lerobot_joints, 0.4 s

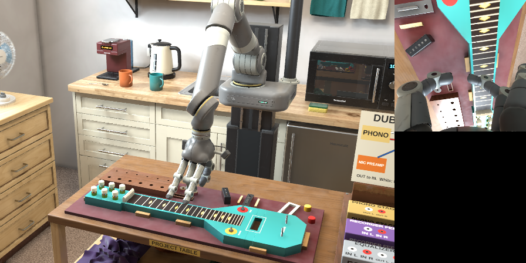R joints 4 47 5 93 -19 45 5, 653 -5 90, 4 -2 -100, 98 -19 5, 29, tips 0 -27 158, 30 124 158, 0 25 160, -30 123 159. Torso joints 871. Base. Camera 1970 448 809, -88 -31 -35, -34 94 2
{"j1.pos": 3.9, "j2.pos": 46.8, "j3.pos": 5.3, "j4.pos": 93.2, "j5.pos": -19.3, "j6.pos": 44.5, "j7.pos": 4.9, "grip.pos": 19, "thumb_x.pos": 0.0, "thumb_y.pos": -27.3, "thumb_z.pos": 157.7, "index_x.pos": 30.3, "index_y.pos": 124.0, "index_z.pos": 157.6, "middle_x.pos": 0.0, "middle_y.pos": 25.1, "middle_z.pos": 160.2, "ring_x.pos": -30.3, "ring_y.pos": 122.9, "ring_z.pos": 158.7, "t1.pos": 870.7, "forward.pos": 0.0, "left.pos": 0.0, "turn_left.pos": 0.0}

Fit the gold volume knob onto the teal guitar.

{"j1.pos": -4.8, "j2.pos": 43.6, "j3.pos": 7.7, "j4.pos": 100.0, "j5.pos": -20.4, "j6.pos": 40.6, "j7.pos": 7.3, "grip.pos": 19, "thumb_x.pos": 0.0, "thumb_y.pos": -26.9, "thumb_z.pos": 157.8, "index_x.pos": 30.3, "index_y.pos": 124.9, "index_z.pos": 157.4, "middle_x.pos": 0.0, "middle_y.pos": 24.9, "middle_z.pos": 160.3, "ring_x.pos": -30.3, "ring_y.pos": 125.3, "ring_z.pos": 156.4, "t1.pos": 870.7, "forward.pos": 0.1, "left.pos": 0.0, "turn_left.pos": 0.0}
